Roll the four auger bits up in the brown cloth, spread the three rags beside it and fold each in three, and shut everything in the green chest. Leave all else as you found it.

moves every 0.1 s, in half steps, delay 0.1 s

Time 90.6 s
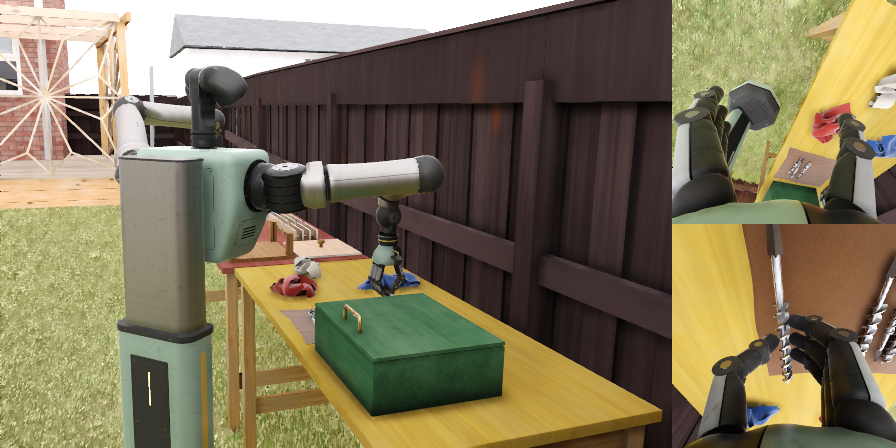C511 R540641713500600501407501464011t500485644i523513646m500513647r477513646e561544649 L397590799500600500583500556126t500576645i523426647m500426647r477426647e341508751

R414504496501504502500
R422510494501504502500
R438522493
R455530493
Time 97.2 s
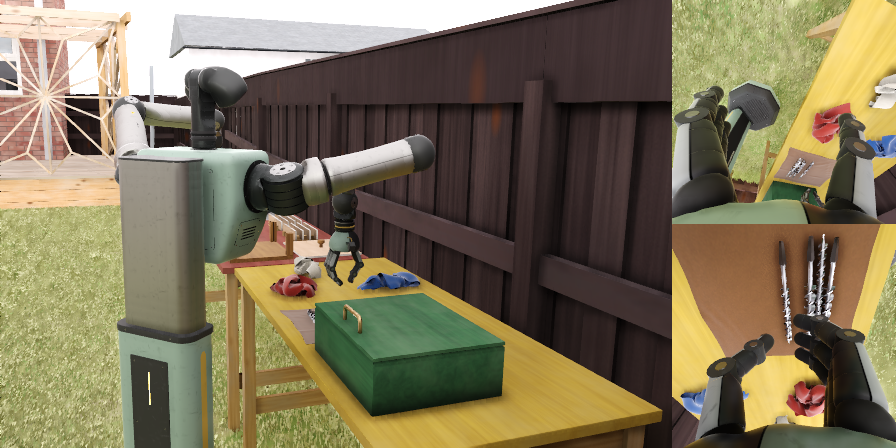C511 R513625708500600500405500469023t500479645i523519646m500520646r477520646e557529655 L397590799500600500583500556126t500576645i523426647m500426647r477426647e341509751

R505418495e485438475
R503442497e489456482
R501476498
hold
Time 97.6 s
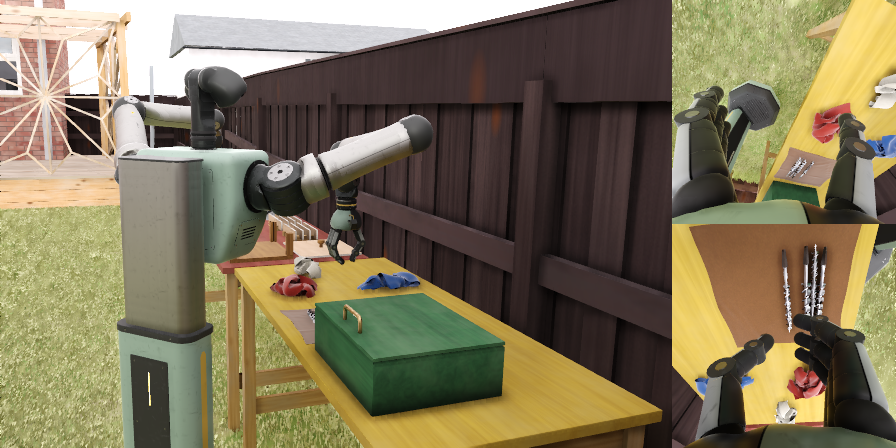C511 R514613707500600500405500469023t500479645i523519646m500520646r477520646e554519650 L397590799500600500583500556126t500576645i523426647m500426647r477426647e341509751

hold
hold
hold
B500500498
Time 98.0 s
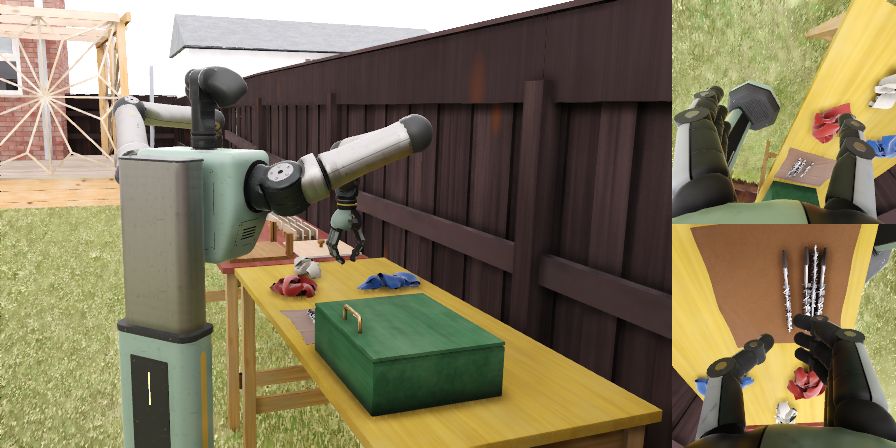C511 R514614708500600500405500469023t500479645i523519646m500520646r477520646e554519650 L397590799500600500583500556126t500576645i523426647m500426647r477426647e341509751

B501502492
B502506481
B503509469
R498500501 B503511459
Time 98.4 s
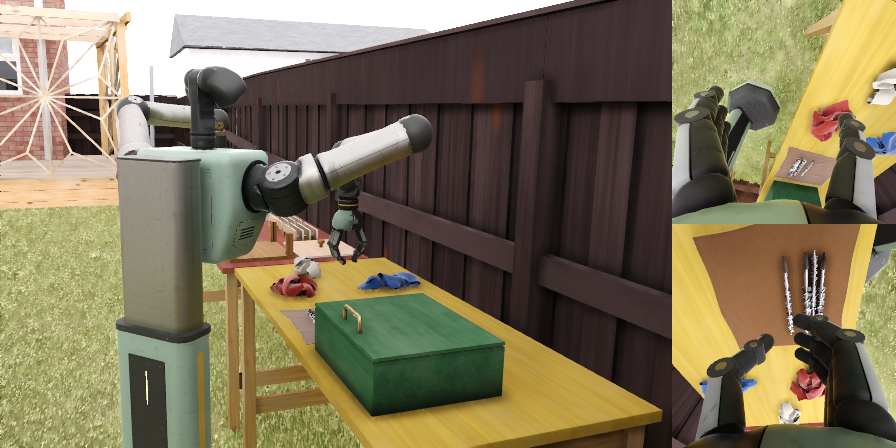C511 R516614704500600500404500474023t500479645i523519646m500520646r477520646e553519645 L404590801500600500586500552126t500576645i523426647m500426647r477426647e345509756

B505514449
B506517441
B506518434
B507520427
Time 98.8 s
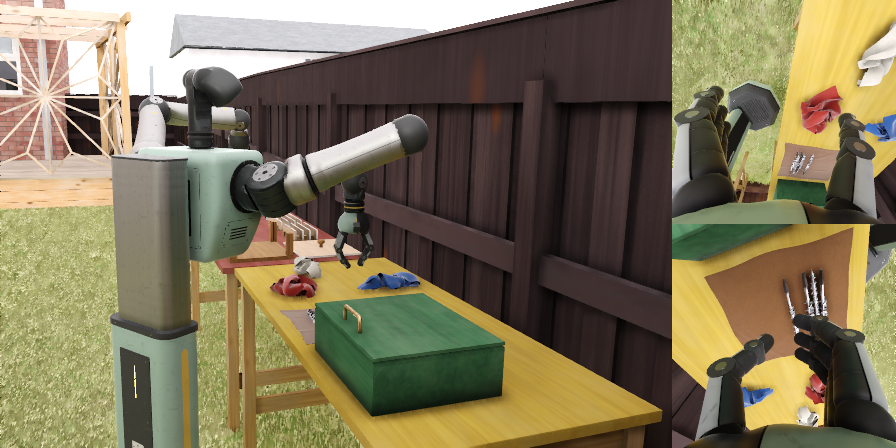C511 R520614691500600500400500491023t500479645i523519646m500520646r477520646e547520626 L427590806500600500593500536126t500576645i523426647m500426647r477426647e361509772

B508521424
B508522421
B508521422
B508521423
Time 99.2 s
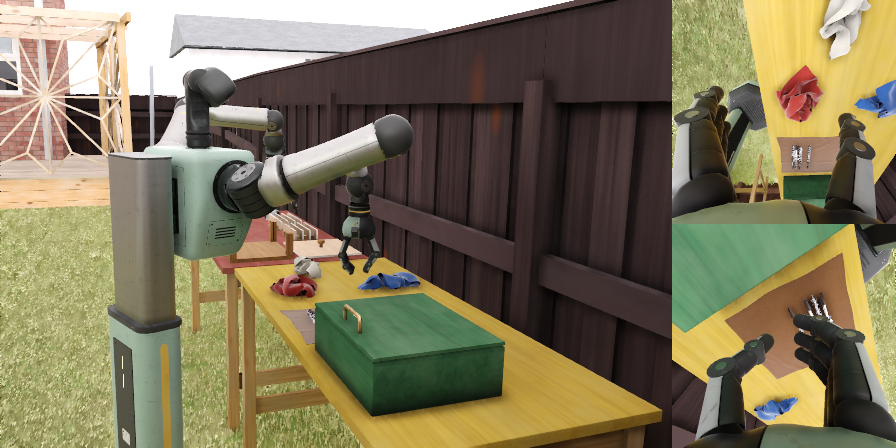C511 R522614673500600500401500514023t500479645i523519646m500520646r477520646e533520604 L458590806500600500599500514126t500576645i523426647m500426647r477426647e387509788

B507520424
B506519429
B506517436
B506515444
